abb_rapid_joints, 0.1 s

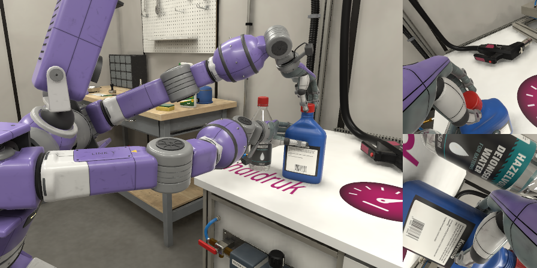R joints 123 -16 -84 45 15 -29 -15, 749 248 126, 98 -6 -18, 6 100 0, 59, tips 15 7 125, 20 82 125, 4 80 125, -13 80 121. L joints 147 11 -83 24 57 -85 63, 763 240 234, 20 -8 -98, -64 -77 -6, 31, tips 15 -22 124, 24 -67 125, 6 -70 125, -11 -43 56. Torso joints 266. Camera 465 -666 393, -2 96 -26, 100 2 0
T_ROB_R: MoveAbsJ [122.7,-15.7,-84.2,45.0,14.9,-28.6,-14.5], vmax, fine, tool0;
T_ROB_R: g_MoveTo 58.8;
T_ROB_R: Set_thumb [14.8,7.2,124.7];
T_ROB_R: Set_index [20.5,81.7,125.2];
T_ROB_R: Set_middle [4.0,80.2,125.3];
T_ROB_R: Set_ring [-12.8,79.9,121.0];
T_ROB_L: MoveAbsJ [147.5,10.8,-82.6,24.0,57.1,-84.5,62.9], vmax, fine, tool0;
T_ROB_L: g_MoveTo 31.0;
T_ROB_L: Set_thumb [15.5,-22.2,124.1];
T_ROB_L: Set_index [24.0,-66.9,124.6];
T_ROB_L: Set_middle [5.7,-69.5,125.1];
T_ROB_L: Set_ring [-10.8,-42.8,55.7];
Set_torso [265.5];

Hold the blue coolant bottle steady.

T_ROB_R: MoveAbsJ [122.6,-15.7,-84.1,45.0,14.7,-28.6,-14.4], vmax, fine, tool0;
T_ROB_R: g_MoveTo 44.0;
T_ROB_R: Set_thumb [15.9,33.6,121.7];
T_ROB_R: Set_index [20.2,71.3,124.4];
T_ROB_R: Set_middle [4.3,70.7,123.0];
T_ROB_R: Set_ring [-12.5,75.8,120.6];
T_ROB_L: MoveAbsJ [147.5,10.3,-82.5,23.1,57.1,-84.2,62.4], vmax, fine, tool0;
T_ROB_L: g_MoveTo 16.0;
T_ROB_L: Set_thumb [15.5,-39.2,120.1];
T_ROB_L: Set_index [23.0,-60.9,123.0];
T_ROB_L: Set_middle [5.6,-58.7,121.2];
T_ROB_L: Set_ring [-10.8,-42.8,55.6];
